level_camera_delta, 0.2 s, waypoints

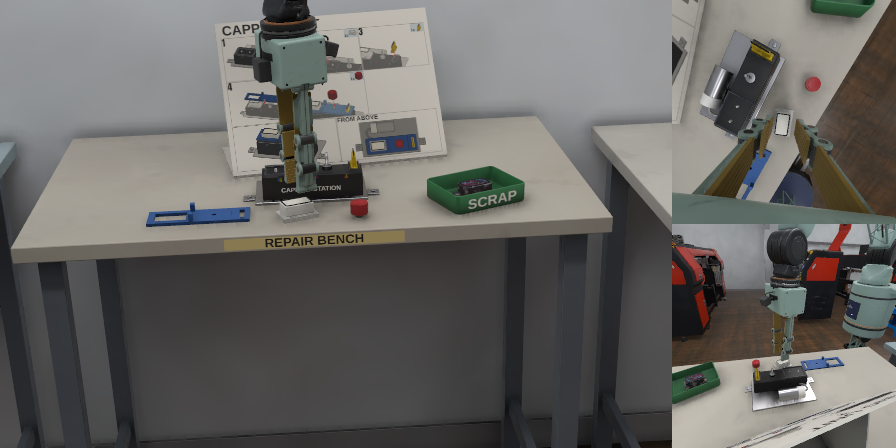R -85 623 1791, 2 100 1, 39 0 -92, 43. Camera 702, -1 37 93, 100 4 0

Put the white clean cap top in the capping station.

R492503499499501502500
